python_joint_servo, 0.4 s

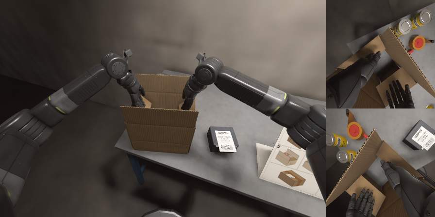R joints 74 26 -73 88 79 -72 147, 524 24 274, 9 88 -46, 15 -47 -87, 30, tips 56 104 74, 27 144 97, 5 155 100, -18 145 97, -39 121 88. L joints 62 35 -55 92 77 -82 135, 524 75 275, 8 -88 -46, -16 -47 87, 30, tips 56 -104 74, 27 -144 97, 4 -153 103, -17 -140 103, -40 -122 85. Torso joints 373. Base. Head 5 47. Camera 74 8 704, 68 6 -73, 9 -100 0
right.servo_j([1.288, 0.445, -1.283, 1.540, 1.383, -1.255, 2.571])
right.gripper.move(0.030)
right.move_thumb(0.056, 0.104, 0.074)
right.move_index(0.027, 0.144, 0.097)
right.move_middle(0.005, 0.155, 0.100)
right.move_ring(-0.018, 0.145, 0.097)
right.move_little(-0.039, 0.121, 0.088)
left.servo_j([1.078, 0.607, -0.958, 1.607, 1.341, -1.439, 2.352])
left.gripper.move(0.030)
left.move_thumb(0.056, -0.104, 0.074)
left.move_index(0.027, -0.144, 0.097)
left.move_middle(0.004, -0.153, 0.103)
left.move_ring(-0.017, -0.140, 0.103)
left.move_little(-0.040, -0.122, 0.085)
torso.move(0.373)
base.move(0.000, 0.000, 0.000)
head.move(0.089, 0.820)

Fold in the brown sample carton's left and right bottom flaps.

right.servo_j([1.433, 0.398, -1.214, 1.522, 1.476, -1.402, 2.610])
right.move_thumb(0.055, 0.104, 0.074)
right.move_index(0.027, 0.143, 0.097)
right.move_middle(0.005, 0.154, 0.101)
right.move_little(-0.040, 0.123, 0.085)
left.servo_j([1.251, 0.565, -0.930, 1.599, 1.433, -1.580, 2.426])
left.gripper.move(0.029)
left.move_index(0.026, -0.143, 0.097)
left.move_middle(0.004, -0.154, 0.100)
left.move_ring(-0.018, -0.145, 0.097)
